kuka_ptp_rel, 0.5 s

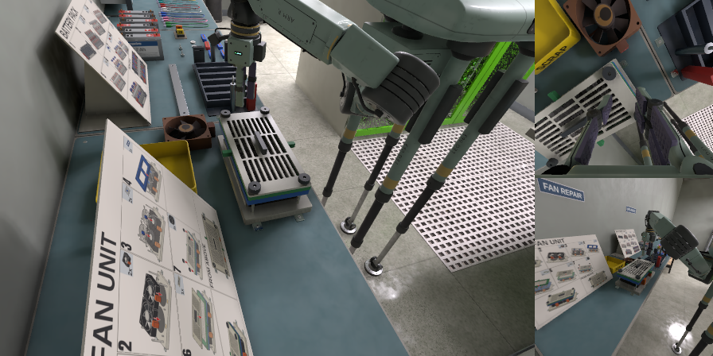R joints -64 117 62 114 53 102 -27, 585 -19 151, 0 0 -100, -56 -83 0, 37. Torso joints 568. Base. Camera 769 623 513, -29 -65 -70, -94 31 9

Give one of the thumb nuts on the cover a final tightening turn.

PTP_REL {A1 2.71, A2 -0.29, A3 2.88, A4 -3.65, A5 2.28, A6 0.06, A7 -59.36}
